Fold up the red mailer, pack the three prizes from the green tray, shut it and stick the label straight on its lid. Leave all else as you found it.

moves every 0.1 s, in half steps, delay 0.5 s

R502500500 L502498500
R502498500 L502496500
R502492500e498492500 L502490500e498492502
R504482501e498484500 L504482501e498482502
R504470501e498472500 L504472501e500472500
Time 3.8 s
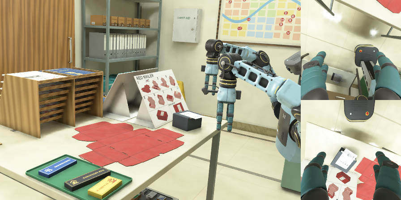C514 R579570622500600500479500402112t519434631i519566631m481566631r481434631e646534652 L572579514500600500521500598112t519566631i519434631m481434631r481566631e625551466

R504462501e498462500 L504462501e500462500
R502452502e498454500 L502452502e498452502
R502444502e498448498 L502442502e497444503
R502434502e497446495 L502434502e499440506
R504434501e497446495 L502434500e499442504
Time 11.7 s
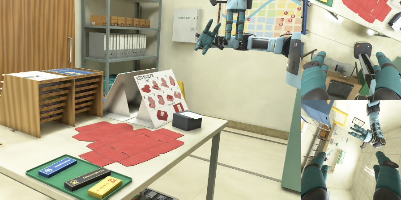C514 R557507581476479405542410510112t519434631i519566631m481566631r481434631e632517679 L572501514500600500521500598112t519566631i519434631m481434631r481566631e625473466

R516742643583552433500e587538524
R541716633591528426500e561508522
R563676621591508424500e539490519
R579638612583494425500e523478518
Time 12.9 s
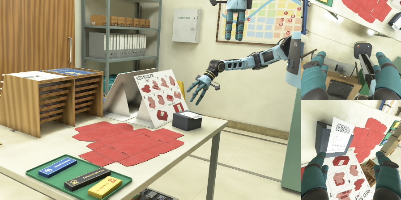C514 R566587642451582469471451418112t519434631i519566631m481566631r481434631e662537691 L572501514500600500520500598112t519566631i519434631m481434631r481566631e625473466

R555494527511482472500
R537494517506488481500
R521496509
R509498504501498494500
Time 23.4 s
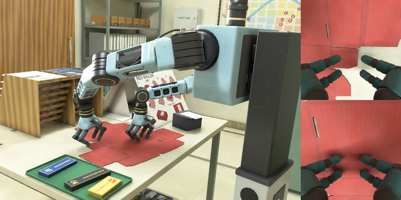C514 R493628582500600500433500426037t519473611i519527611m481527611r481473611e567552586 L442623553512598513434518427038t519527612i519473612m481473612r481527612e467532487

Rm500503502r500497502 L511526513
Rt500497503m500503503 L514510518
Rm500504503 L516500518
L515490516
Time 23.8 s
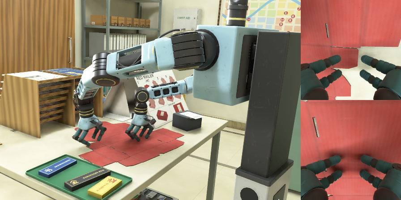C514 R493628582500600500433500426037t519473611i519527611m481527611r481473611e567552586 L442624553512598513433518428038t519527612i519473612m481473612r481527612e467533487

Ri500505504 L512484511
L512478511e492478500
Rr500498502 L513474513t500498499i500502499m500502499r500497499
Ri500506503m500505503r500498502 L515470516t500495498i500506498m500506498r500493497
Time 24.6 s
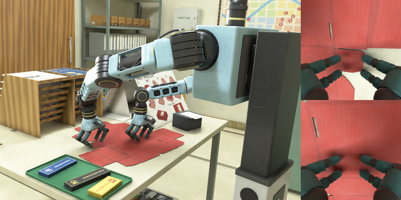C514 R493627582500600501433501426037t519472612i519526612m481526612r481472612e567552586 L444624556511599513434517427040t519529613i519473612m481473612r481529613e469532490

Ri500508503 L535474535t500498500i500496502m500496502r500497500
Rm500506502 L537480537t500498500i500496502m500496502r500497500
L540486540t500499500r500498500
Rm500506502r500498501 L540494542t500499500i500497501m500497501r500498500
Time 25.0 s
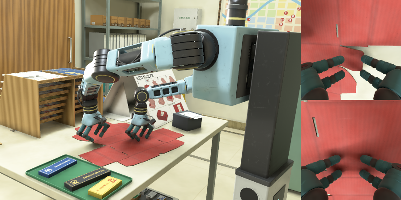C514 R493627582500600501433501426038t519472612i519526612m481527612r481472612e567552586 L446618557511599513433517427030t519527611i519480609m481480609r481527612e467528489

L542502542r500499500
L540510540
Rt500497502 L539516538
L535520535i500499500m500499500r500502502
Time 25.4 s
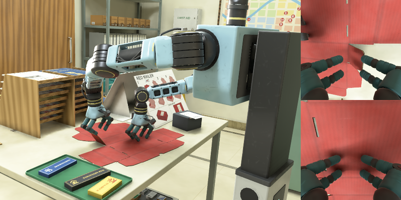C514 R493627582500600501433501426039t519472612i519528612m481527612r481472612e567552586 L449612561511599512433516427034t519527611i519477611m481477611r481527612e467525490

Rr500498501 L533522534t500504503
L528526529503500497500r500504503
L523532524508500494500i500499500m500499500
L518540519513500487500
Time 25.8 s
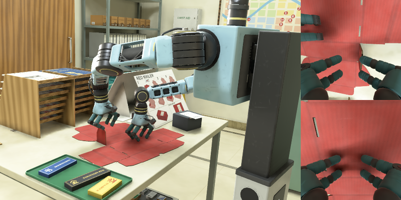C514 R493627582500600500433500426039t519473612i519528612m481528612r481472612e566552586 L455610568511599512433516427033t519524609i519475611m481475611r481524609e469525494

L515546514521500480500
Rt500497501i500506502m500504501 L512550511526500475500
L511548513531498474500t500503501r500504502
L508536510525498481500i500499500m500499500r500503501
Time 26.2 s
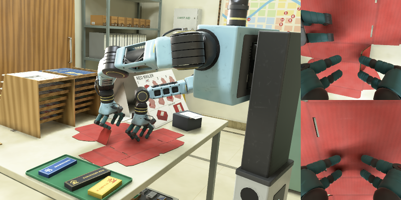C514 R493627582500600500433500426039t519473612i519528612m481528612r481473612e567552586 L461613574512598513433518428032t519522609i519474611m481474611r481522609e475528500

L505524507r500503501
L498500500502500500500
L490476490487500511500e482466500
L480462479477500519500e473446500
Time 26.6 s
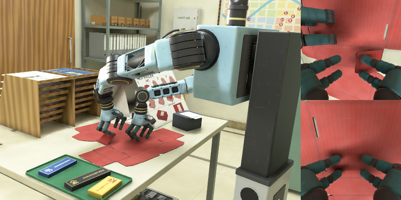C514 R493627582500600500433500426039t519472612i519528612m481528612r481472612e567552586 L464620577524594525437535431037t519527612i519473611m481473611r481526611e477536499

Re497500497 L471462467472500524500
Rm500504501 L464472459471500526500
L459484456472500524500
L459498456477500521500r500501500
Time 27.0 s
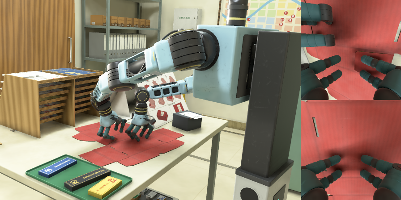C514 R493627582500600500433500426039t519472612i519528612m481528612r481472612e567552586 L464622578527591530438541433038t519527611i519473611m481473611r481527612e478539498

Rr500499501 L462508459482500514500r500500499
L466514461487500511500r500499500
Rt500497502 L467516464490500508500r500499500
L474516471492500506500r500501500
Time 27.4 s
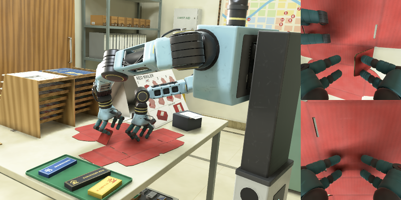C514 R493627582500600500433500426039t519473612i519528612m481528612r481472612e567552586 L459616571513598515434519428038t519527611i519473611m481473611r481528612e473528498

L484510482r500501500
hold
Rm500503501
Lt500497498i500503498m500503498r500497498
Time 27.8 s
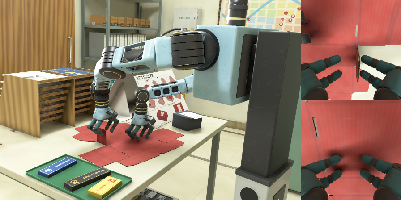C514 R493627582500600500433500426039t519472612i519528612m481528612r481472612e567552586 L452617564505600506433508427038t519527611i519473611m481473611r481527612e472528497

L500500502
Lt500497498i500503498m500503498r500497498
Lt500497499i500503499m500503499r500497499
Ri500506503r500499501 Lt500496499i500504499m500504499r500497499
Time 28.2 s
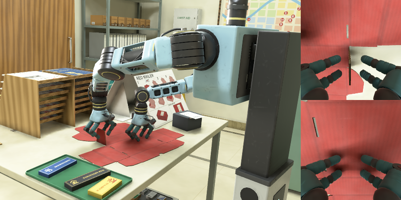C514 R493627582500600500433500426039t519472612i519528612m481528612r481472612e567552586 L450619562503600504432506426037t519527611i519473611m481473611r481527611e471528496

Rr500499501 Lt500495500i500505500m500505500r500496499
Rr500499501 Lt500495500i500505500m500505500r500494499
Rr500499500 Lt500495500i500505500m500505500r500495500
Lt500495500i500505500m500505500r500495500
Lt500495500i500505500m500505500r500495500
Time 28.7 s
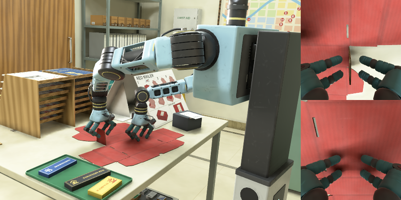C514 R493627582500600500433500426039t519472612i519528612m481528612r481472612e567552586 L450619562503600504432506426029t519522609i519477609m481477609r481524610e471528496

Lt500495500i500505500m500505500r500495500
Lt500495500i500505500m500505500r500495500
Lt500495500i500505500m500505500r500495500
Ri500505502 Lt500495500i500505500m500505500r500495500
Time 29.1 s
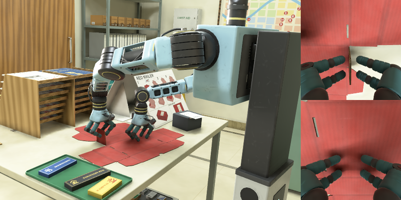C514 R493627582500600500433500426039t519472612i519528612m481528612r481472612e567552586 L450619562503600504432506426017t519516609i519483609m481483609r481518609e471528496

Lt500495500i500505500m500505500r500495500
Lt500496500i500505500m500505500r500495500
Rm500503500 Lt500501500i500499500m500499500r500495500
Lt500497498i500504497m500504497r500497498
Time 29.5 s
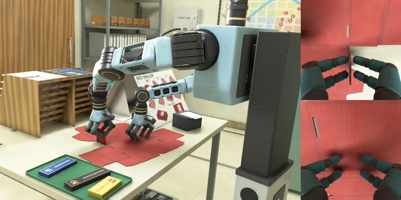C514 R493627582500600500433500426039t519472612i519528612m481528612r481472612e567552586 L450619562503600504432506426005t519510609i519489609m481489609r481512609e471528496

Lt500492493i500512490m500511490r500490491
L500502500t500488490i500518484m500518484r500485485
Lt500488489i500518483m500518483r500484484
Li500517484m500517485
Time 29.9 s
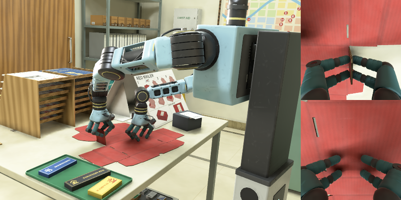C514 R493627582500600500433500426039t519472612i519528612m481528612r481472612e567552586 L450618562503600504432506427000t519507610i519491610m481491610r481508610e471528496

Lm500516485r500485485
hold
Rm500503501
L500498498
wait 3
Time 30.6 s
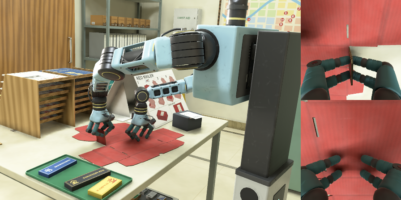C514 R493627582500600500433500426039t519472612i519528612m481528612r481473612e566552586 L450619562504600504432506427000t519506608i519493608m481493608r481506608e471528496

R506506501
R505494503
R505492503
Ri500505502m500502500r500499500 L500498498
Rt500502499i500498499m500498499r500503499
Rt500505498i500492497m500493498r500506498
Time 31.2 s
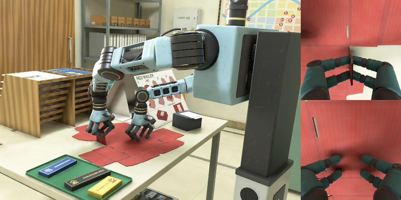C514 R493627582500600500433500426039t519472612i519528612m481528612r481473612e567552586 L450619562503600505432506427000t519506608i519493608m481493608r481506608e471528496

Rt500508496i500488494m500489496r500510496
Rt500501499i500498499m500498499r500501500
Rt500497501i500504501m500505501r500495502 B496500499
Rt500496501i500506502 B483498497
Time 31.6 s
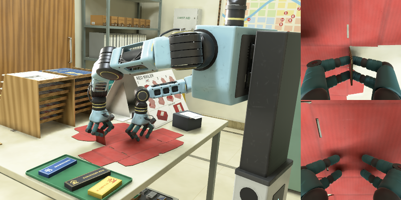C514 R493627582500600500433500426043t519470614i519530614m481528612r481472612e568552588 L450619562504600504432506427000t519506608i519493608m481493608r481506608e471527495

B467497493
B454496491
R512492494 B449496490
B452496491
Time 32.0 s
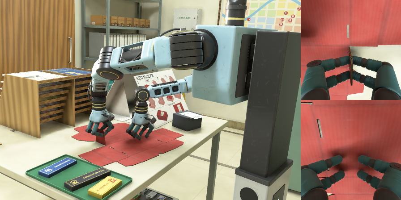C514 R494627582500600500433500426031t519476611i519523610m481522610r481478610e568551587 L450619562504600504432506426000t519506608i519493608m481494608r481506608e471527495

B464497493
L495506503498500500500 B481498496
L493506505
hold
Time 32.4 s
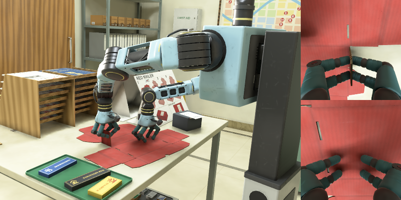C514 R507627576500600500431500428038t519473612i519527612m481527612r481473612e584552578 L463619556504600504431506428000t519506608i519493608m481494607r481506607e484527487

hold
hold
Lt500489491i500516485m500515487
hold
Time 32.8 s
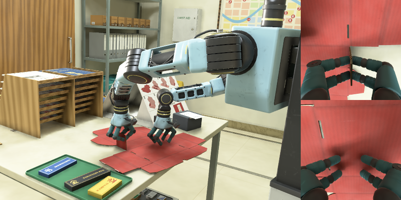C514 R519626569500600500430500429038t519473612i519527612m481527612r481473612e592551571 L475618549503600504430505429000t519506608i519493608m481494607r481506607e493528484

hold
hold
hold
L502498498
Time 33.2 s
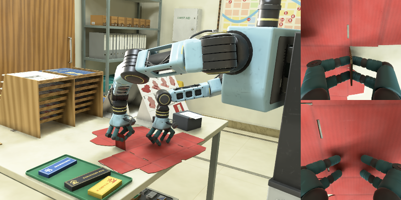C514 R518626569500600500430500429038t519473612i519527612m481527612r481473612e592551572 L474619551504600504430505429000t519506608i519493608m481494607r481506607e492528484

hold
hold
R508466512 L502496498t500491492i500514487m500514489r500487488
R514434528500498500500 L500494498t500496497i500506496m500506496r500494496
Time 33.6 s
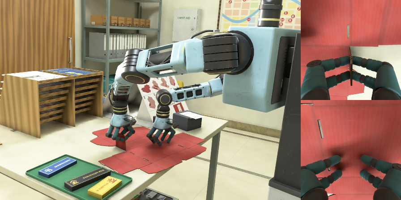C514 R518627569500600500430500429038t519473612i519527612m481527612r481473612e592551572 L474619550504600503430505429000t519506608i519493608m481494607r481506607e492528484

R525412553 L501492496t500501500i500499500m500499500r500501500
R536414574498498502500 L501490496500498500500
R538428595492500506500 L501480496t500503499i500497499m500497499r500503499
R535444608488500509500 L503466497t500505499i500496499m500496499r500504499
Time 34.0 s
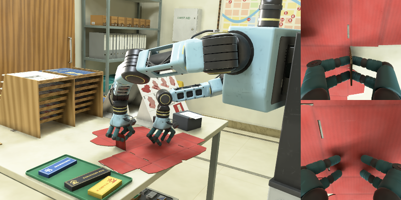C514 R518626569500600500430500429038t519473612i519527612m481527612r481473612e593551572 L474619550504600503430505429000t519506608i519493608m481494608r481506607e493528484

R526466613485500513500 L509446498t500517500i500483500m500482500r500518500
R519486607482500514500 L521434497t500519504i500482504m500481504r500518504
R509518586487500513500 L548440495498500502500t500513504m500486504
R502546562489500512500 L579458494497500503500i500493503e491454496
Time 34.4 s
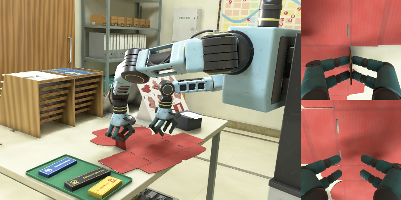C514 R521615576499600500430500428038t519473612i519527612m481527612r481473612e597548578 L474618550504600504430505429000t519507609i519491609m481492608r481508608e492527483

R494576536 L604482493495500505500i500498501e503462507
R490588516 L614502493495500505500e513476524
R491570504 L598534492
L573562494496500501500
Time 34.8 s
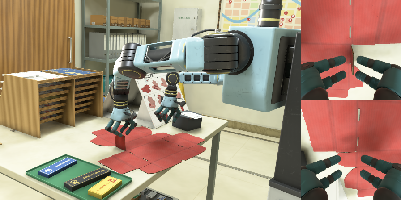C514 R526608596492599491431488429038t519473612i519527612m481527612r481473612e605544584 L475610550503600504431505428032t519525610i519477610m481476610r481523610e488520480

L542590495
R501502496 L521602497
L509592498
L503570497
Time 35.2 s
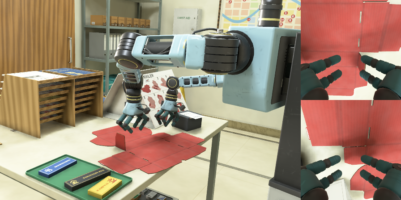C514 R524620603488598486432482429038t519473612i519527612m481527612r481473612e598546580 L491607550500600502430501428038t519527612i519473612m481473612r481527611e489515482

L500548498
L499534496e516522512
L501520496e512510511
R500500498 L501520496e510510509
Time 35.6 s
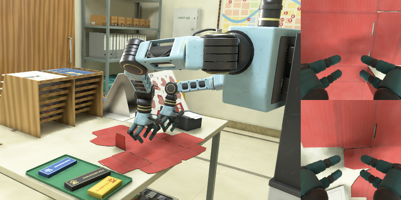C514 R524623603488598487432482429038t519473612i519527612m481527612r481473612e598547579 L498621549500600500431500428038t519527612i519473612m481473612r481527611e494525486

Lt500501501i500499501r500501501e507514504
hold
hold
hold
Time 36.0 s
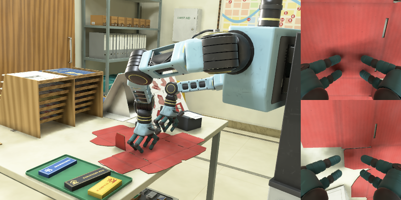C514 R524623603488598487432482429038t519473612i519527612m481527612r481473612e598547579 L498628550500600500430500428038t519527611i519473611m481473611r481527611e496528487

hold
Li500498502m500498502
R498500502 Lt500502502r500502502
hold
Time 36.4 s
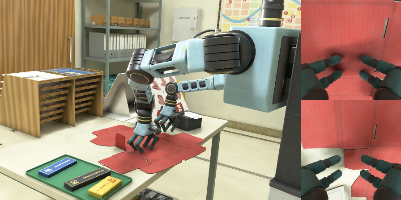C514 R524623603488598487432482429038t519473612i519527612m481527612r481473612e597547579 L498628550500600500430500428037t519527611i519473611m481473611r481527611e496528487

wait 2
R497516497 Li500497502
R494530492
R489530487 Li500497502m500497502
R483518484 Li500497503m500497503
R482502481 Lt500503503r500503503
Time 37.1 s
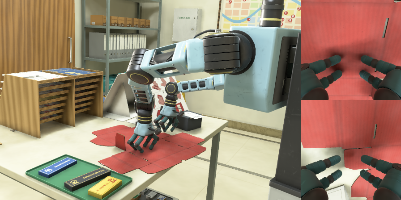C514 R524623603488598487432482429038t519473612i519527612m481527612r481473612e597547579 L498628550500600500430500428037t519527611i519473611m481473611r481527611e496528487

R483496484
R485488484 Li500496503
R487482487500500500500
R487474485r500501499
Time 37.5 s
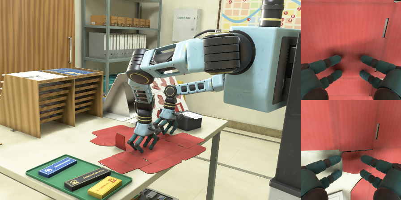C514 R523627601488598487432482429038t519473612i519527612m481527612r481473612e594547576 L498628550500600500430500428037t519527611i519473611m481473611r481527611e496528488

R485470484t500502498r500502498 Li500495503m500495503
R484468482
R480468479t500503497r500503497 Li500494503r500502502
R475466474 Lm500494503
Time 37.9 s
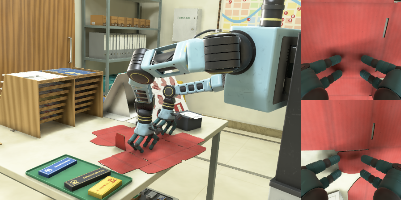C514 R522626600488599488431483429040t519471613i519527612m481527612r481471613e593547576 L499628550499600500430499428037t519528612i519474611m481474611r481528612e496528488

R470468469t500504497r500504497
R465470463r500503497 Li500493504
R464476461t500503497r500503497 Lm500493503
R462484459t500502498
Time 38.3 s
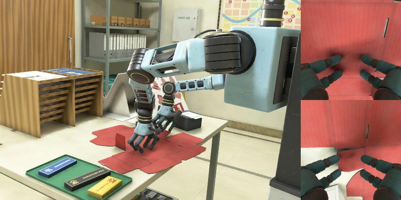C514 R521620599488599488431484429040t519471613i519527612m481527612r481471613e595546578 L499628550499600500430499428037t519528612i519474611m481474612r481528612e496528488

R460492458 Li500492504
R462500460t500499502r500499502
R464506461t500497503r500497503 Li500492503
R465512463t500496504r500496504 Lt500503502
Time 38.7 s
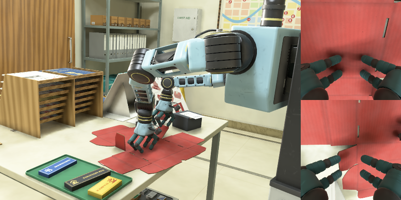C514 R517613596489599489431484429037t519474610i519527612m481527612r481474610e594544578 L499628550499600500431499428037t519528612i519474612m481474612r481528612e496528488

R465516463t500495505r500495505
R467520466t500494506r500494506
R468524468t500493506r500493506 Lt500504502
R475532474495500505500t500492506r500492506 Lr500504501
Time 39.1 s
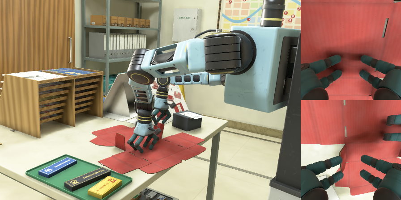C514 R511610590489599488432484429034t519477608i519527612m481527612r481477608e589543576 L498628549500600500431500428038t519527612i519473612m481472612r481527612e496528487

R480538481490500510500t500491505r500491505
R487546487482502516500t500490505r500491505
R492550492476502523500t500489505r500490505
R495556495473502527500t500488505r500488505 Lt500505502
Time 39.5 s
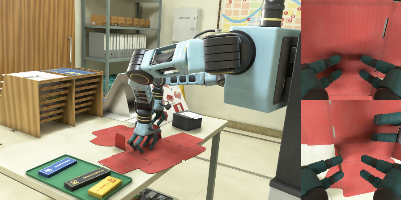C514 R505611583489599488432483429034t519477610i519527612m481527612r481477610e584543571 L498628549500600501431500428038t519527612i519472612m481472612r481527612e496528487

R488544491475500527500t500500499r500495501
R490530491483500519500t500503497r500502498
R495514497t500503497r500504497
R505488505500500500500t500502498r500503497
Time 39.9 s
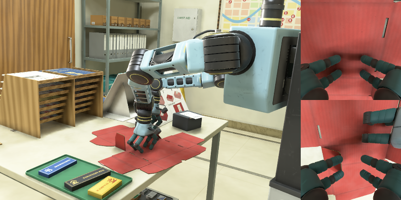C514 R502617580482597481433474431041t519470614i519527612m481527612r481472614e582545568 L498628549500600501431501428038t519527612i519472612m481472612r481527612e496528487

R513464513506500493500r500502498e527496533
R518444521510500490500r500502498e533488544 Lt500505503
R521434523513500489500r500500499
R523424524514500485500r500499500
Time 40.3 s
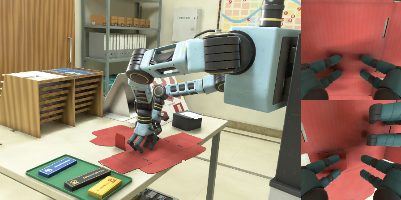C514 R500622578471591471436459435040t519471613i519527612m481527612r481470614e582547566 L498628549500600501431500428038t519527612i519473612m481472612r481528612e496528487

R525418524514500485500r500499501
R518438519511500486500
hold
Lr500503502
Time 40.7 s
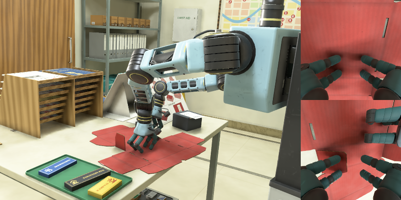C514 R502616580474593474435463433038t519472612i519527612m481527612r481473611e586547570 L498628549500600501431500428038t519527612i519473612m481472612r481528612e496528487

hold
hold
hold
R541494491503500497500
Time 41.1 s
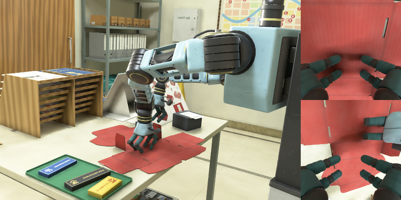C514 R506604584481596481433473431038t519472612i519527612m481527612r481473612e590543577 L498628549500600500431500428038t519527612i519473612m481472612r481528612e496528487

R585488480506498493500 Li500492504
R618488470512492492500 Lt500506503
R622492462514482491500
R607500453522464493500
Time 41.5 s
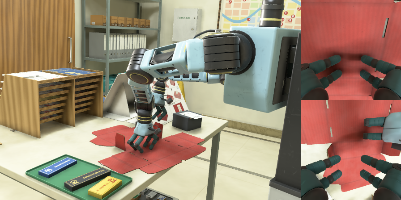C514 R506604584482597482433474431038t519472612i519527612m481527612r481472612e590542577 L498628549500600500431500428038t519527612i519473612m481472612r481528612e496528487

R589508442528446494500
R573516433534428495500e546494515
R563524424538414496500
R557526421540406497500
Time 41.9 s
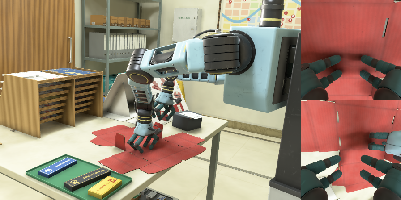C514 R522602581485598487434481427038t519472612i519527612m481527612r481472612e606545584 L498628550500600500431500428039t519527612i519473612m481472612r481528612e496528487

R555528420542404497500
R553528422542404497500
R553528422541404499500
R552530424541406499500
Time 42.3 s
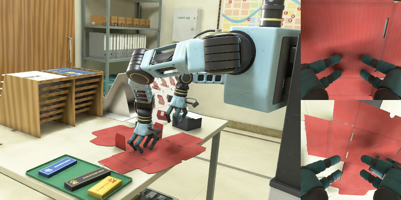C514 R535603571489599502464497407038t519472612i519527612m481527612r481472612e615545587 L498628550500600500431500428039t519528612i519473612m481472612r481528612e496528487

R550532427539412501500 Lm500495502
R539540435533424499500
R529548447525440500500
R513560460516460500500
